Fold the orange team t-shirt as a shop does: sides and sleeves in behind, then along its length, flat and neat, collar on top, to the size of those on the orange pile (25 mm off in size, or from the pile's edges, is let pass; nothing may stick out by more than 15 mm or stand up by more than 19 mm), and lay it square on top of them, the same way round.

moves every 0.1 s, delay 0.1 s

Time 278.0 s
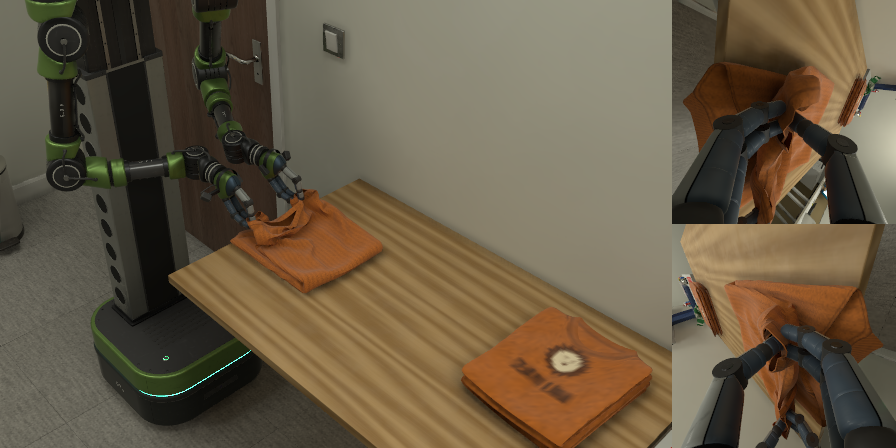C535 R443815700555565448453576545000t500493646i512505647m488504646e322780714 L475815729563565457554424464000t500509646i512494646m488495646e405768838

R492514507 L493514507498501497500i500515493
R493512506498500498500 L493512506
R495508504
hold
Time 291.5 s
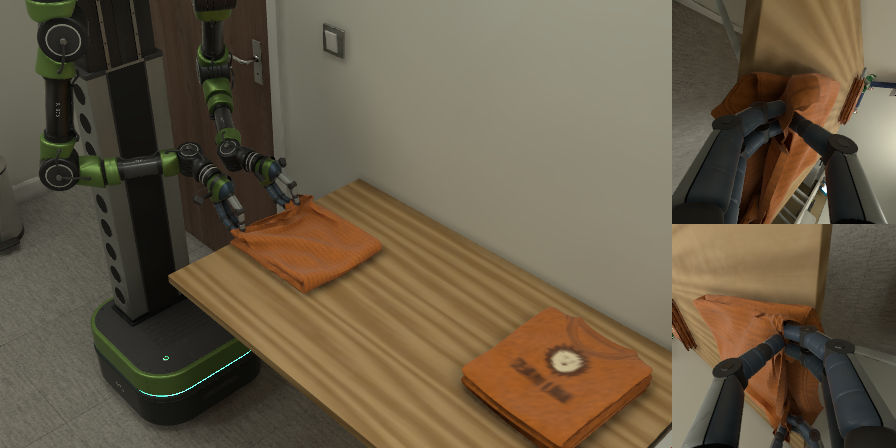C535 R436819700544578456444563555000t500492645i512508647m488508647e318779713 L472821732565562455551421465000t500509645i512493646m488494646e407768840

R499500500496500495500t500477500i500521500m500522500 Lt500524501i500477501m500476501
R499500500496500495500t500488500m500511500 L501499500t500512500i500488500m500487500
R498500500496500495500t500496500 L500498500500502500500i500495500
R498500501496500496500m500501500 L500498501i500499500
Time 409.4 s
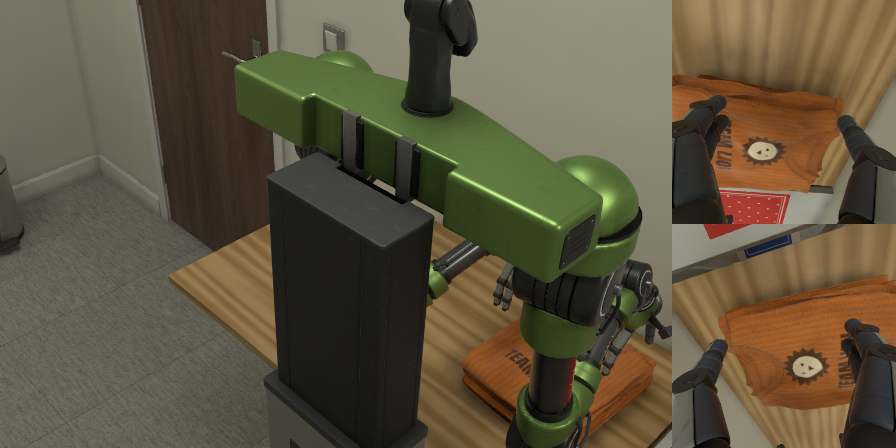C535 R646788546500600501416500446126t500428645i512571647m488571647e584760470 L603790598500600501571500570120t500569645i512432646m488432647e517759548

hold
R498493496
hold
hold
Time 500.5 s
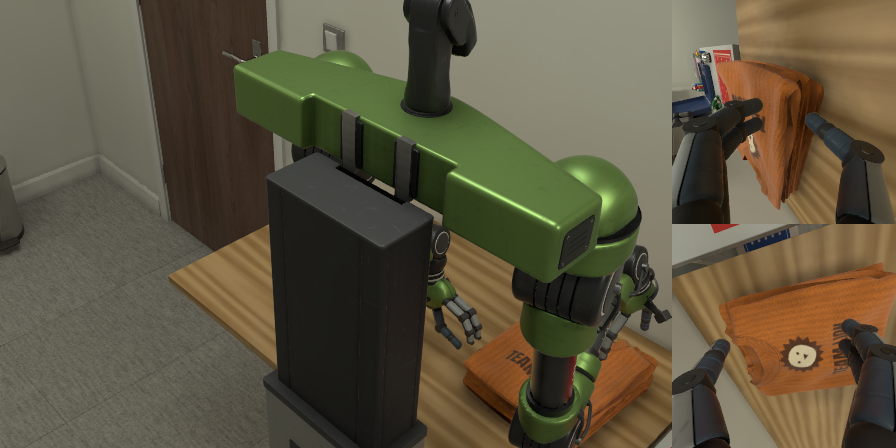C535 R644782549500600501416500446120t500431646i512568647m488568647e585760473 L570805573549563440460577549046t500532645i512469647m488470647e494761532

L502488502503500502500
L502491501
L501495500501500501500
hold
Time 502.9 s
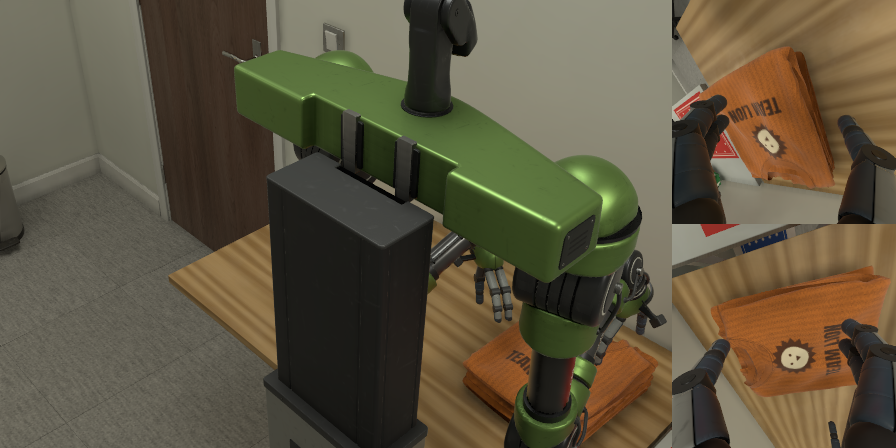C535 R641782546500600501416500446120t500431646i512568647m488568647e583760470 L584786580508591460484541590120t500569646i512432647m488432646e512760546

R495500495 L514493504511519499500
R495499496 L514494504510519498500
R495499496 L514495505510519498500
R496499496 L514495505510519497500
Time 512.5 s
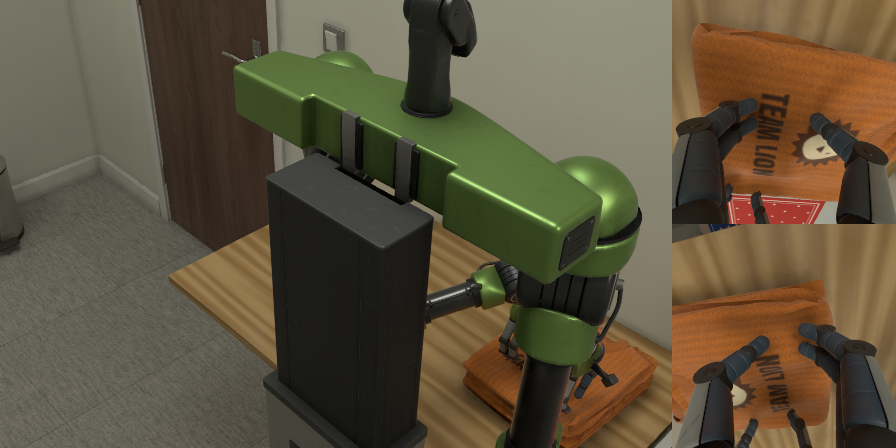C535 R617803530499600500420500441030t500476646i512523647m488523646e568759441 L598803567500600500571500570056t500537646i512464647m488464646e502761540

R499499530 L468498511
R499499526 L472499509
R499502517 L480502505
R499506509 L489505503
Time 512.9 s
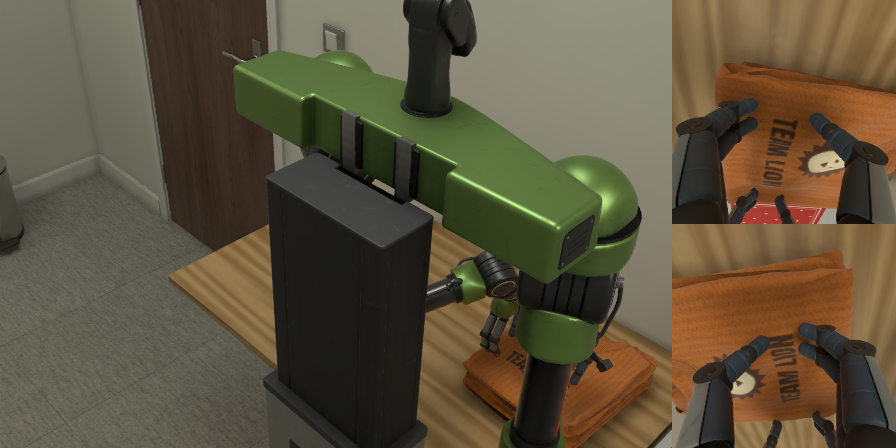C535 R617803539499600500420500441030t500476646i512523647m488523646e572761449 L589803571500600500571500570056t500537646i512464647m488464646e494761538

R499512504 L495512501
R499517500 L498517500
R500519499 L499520500
R499519499 L499519499
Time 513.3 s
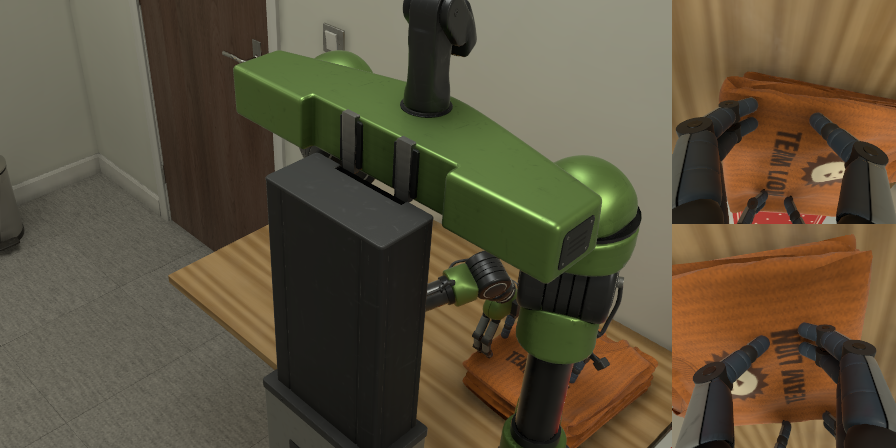C535 R617806541499600500419499441030t500476646i512523647m488523646e573761451 L586806572499600500571500570056t500537646i512464647m488464646e491761537

R499514499 L499514499
Rt500500499
hold
Rm500500501
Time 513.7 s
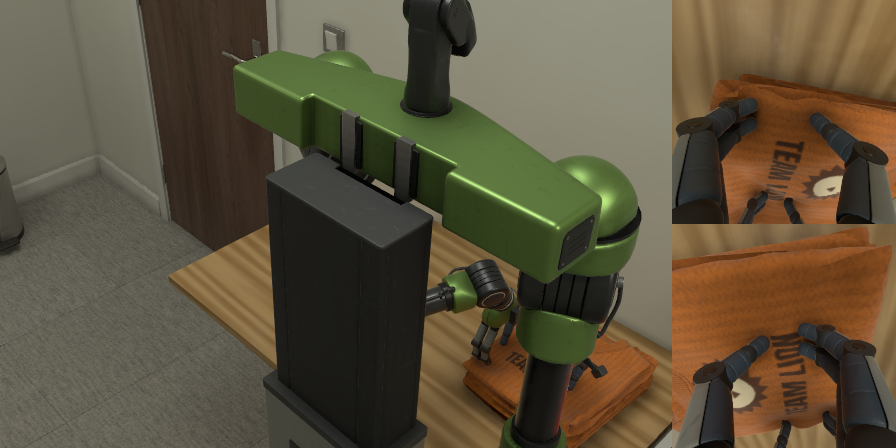C535 R617810541499600500420500441030t500476646i512523647m488523646e573761450 L586810572500600500571500570056t500537645i512464647m488464646e491760537

Ri500500499 Lm500501501
hold
Rt500501501
Rm500501500
hold
R500501499
R500497499i500500501 L499496500m500501500
R500491499 L499490499
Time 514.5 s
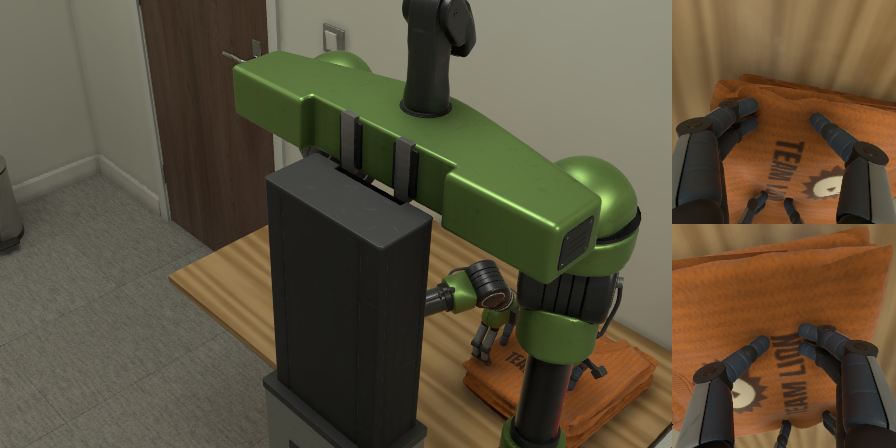C535 R617810541500600500420500441030t500476646i512523646m488523646e573761450 L586810572500600501571500570056t500537645i512464647m488464647e491761537

R500484499 L499484499t500499500
R499478500m500501501 L500479499
R499481500 L500482499
Rm500499500 Lt500501500
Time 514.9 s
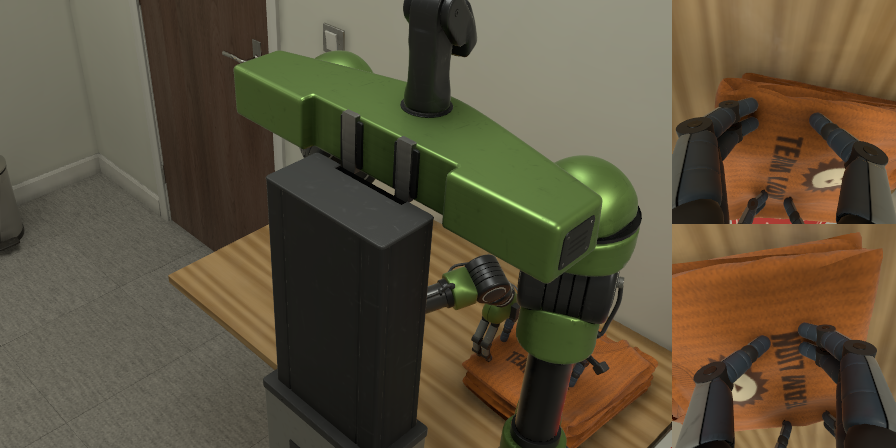C535 R617807541499600500419500441030t500476646i512523647m488523647e573761450 L586807572500600500571500570055t500536645i512464647m488465647e491761537

R499495499 Lm500499500
Rt500499500 L499498500
hold
hold
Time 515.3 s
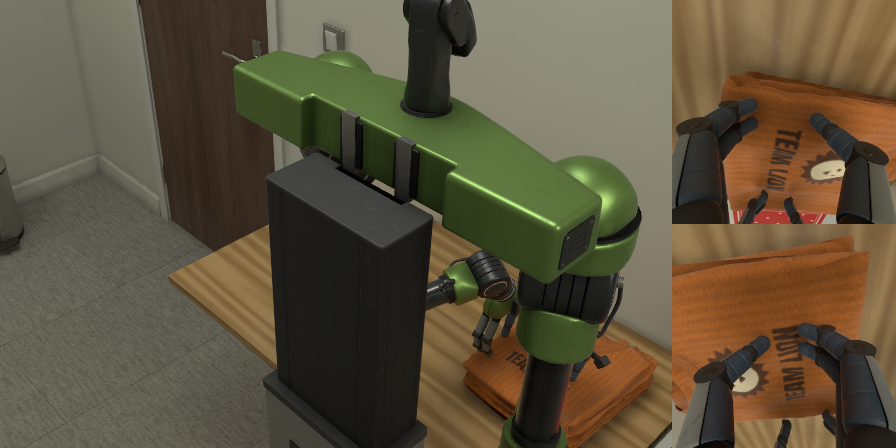C535 R617804541499600500420500441030t500476646i512523647m488523647e573761451 L586804572499600500571500570056t500537645i512464647m488464647e491761538

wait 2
R499491499t500493500i500507500m500507500 L499491499t500507500i500492500m500492500
R500482498t500485500i500515500m500515500 L499482499500499499500t500516500i500484500m500484500
R500475496t500478500i500522500m500523500 L499474499500497499500t500521500i500479500m500479500
R501472493500501500500t500482500i500519500m500519500 L498472498500496500500t500515500
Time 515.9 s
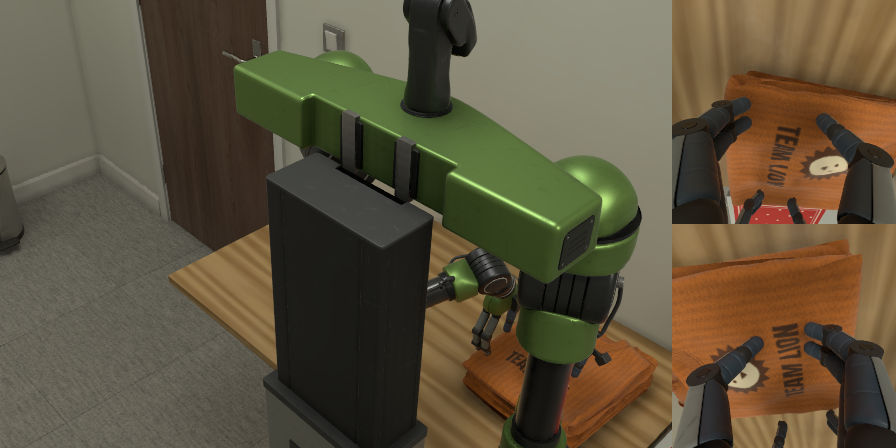C535 R617801541499600500420500441050t500465646i512533647m488532647e573761451 L586801572500600500571500570077t500548646i512454647m488454647e492761538

R501473488t500489499 L497472498500495500500m500492499
R502474485500502500500i500505499 L497474497500495500500
R503477482 L496476497500496500500
R503479481 L495479497500496500500
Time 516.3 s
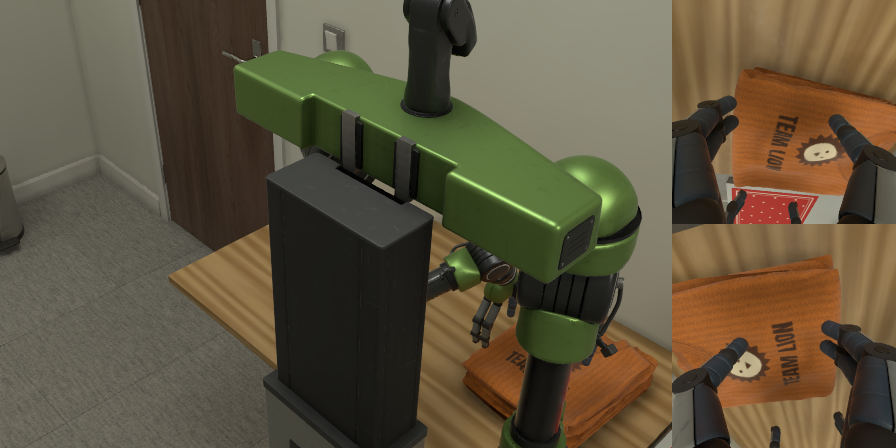C535 R617792538499600500419500442079t500451645i512548647m488547647e573761450 L586792571500600500567499574100t500559646i512442647m488442647e493761538

R503482482500501500500 L495483497500496500500
R502485484500501499500 L496486498
R501491488 L497491498500498501500
R500495493 L498494499
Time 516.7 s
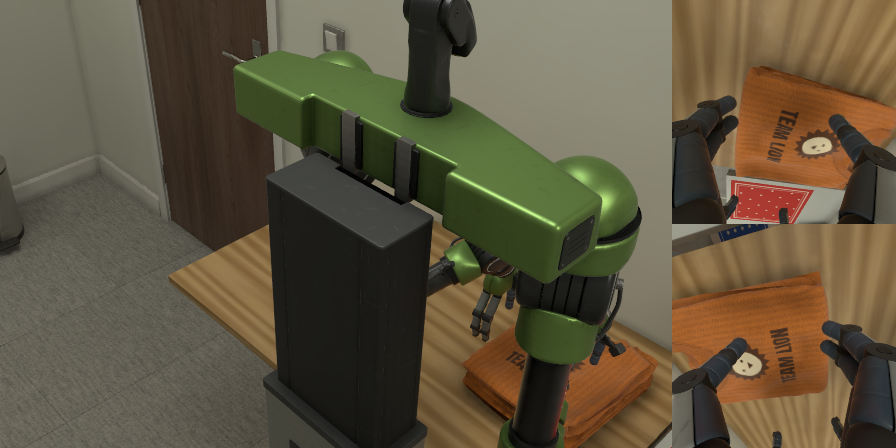C535 R618787533500600501418500443080t500451645i512548646m488548647e571760448 L584787571500600500564499576100t500559646i512442647m488442646e494761538

hold
hold
hold
R503499503 L503499503
R508498508 L508498507
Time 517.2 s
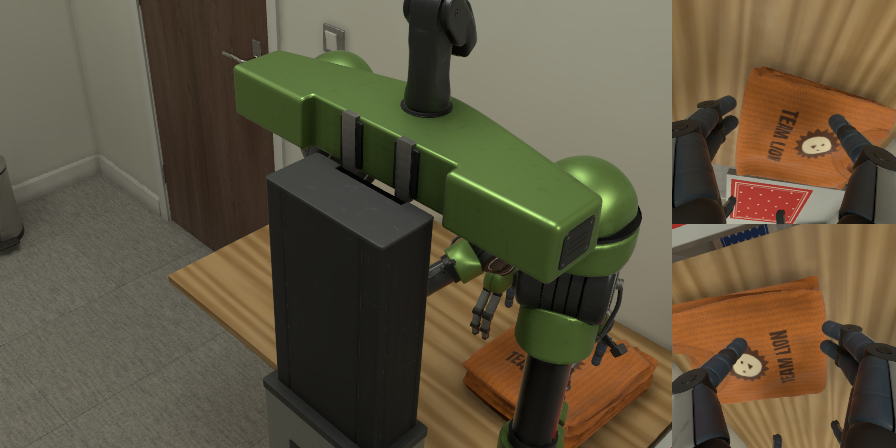C535 R618786531500600500418500443080t500451645i512548646m488548647e571760447 L584786571499600500564500577100t500559646i512442647m488442646e495761539

R513497512 L513497512
R516497515 L516497515
R516497515 L516497515
R514497513 L513497513
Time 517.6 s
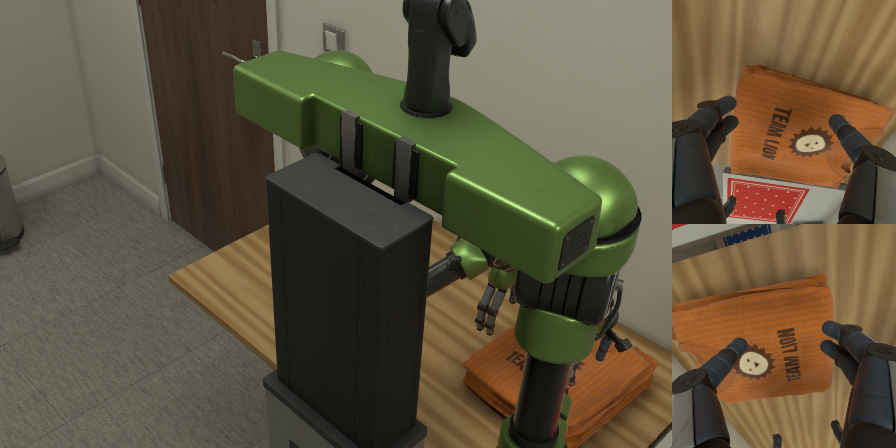C535 R622785534500600500418500443080t500451645i512548646m488548647e572761452 L588785574499600500564500577100t500559646i512442647m488442646e499761540

L509497508
R504498503
L501499501
hold
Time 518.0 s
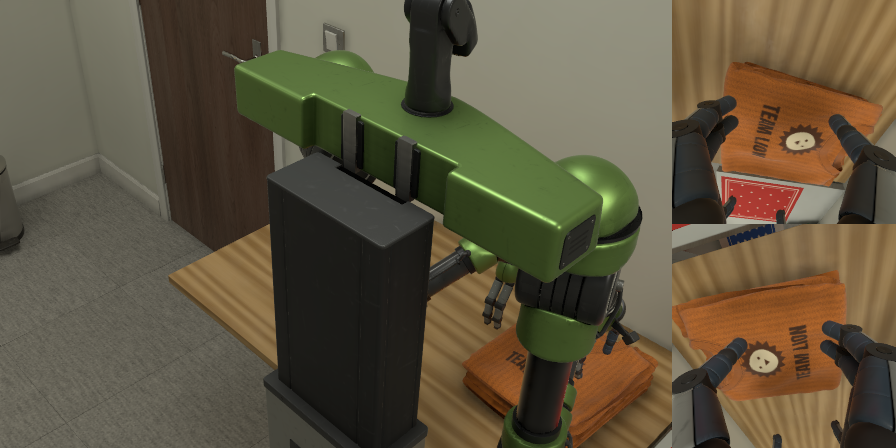C535 R626785538500600500418500443080t500451645i512548646m488548647e574761456 L591785577499600500564500577100t500559646i512442647m488442646e504761541

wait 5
L499500499
hold
hold
R500500498500503502500t500505500i500495500m500493499
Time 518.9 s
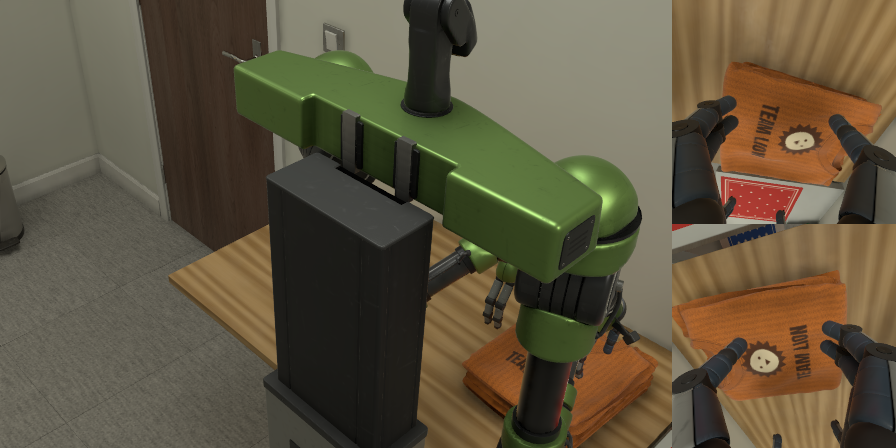C535 R626785538500600500418500443080t500451645i512548646m488548647e575761456 L591785577500600500564500577100t500559646i512442647m488442646e504761541

R500500495499506504500m500490499
R501500493499509505500t500505500i500495500m500495500
R501500492498510506500t500505500i500495500m500496500
R502500491498511507500t500505500i500495500
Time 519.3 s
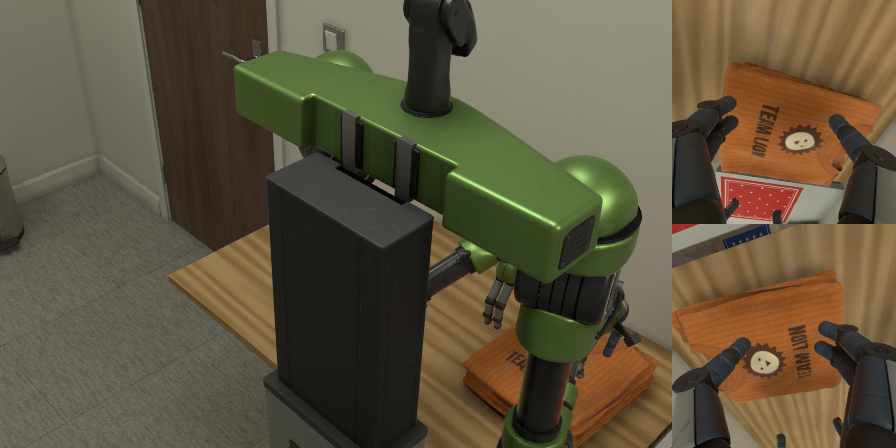C535 R626785537497600500415497447069t500455645i512544646m488540646e575761457 L591785577500600500564500577100t500559646i512442647m488442646e504761541

R502500490498512507500t500503500i500498500m500497500
R502501489498513508500t500509499i500493499m500492499
R502501488498514508500t500503500i500497500m500498500
R502502488497515509500t500499500i500499500m500502500
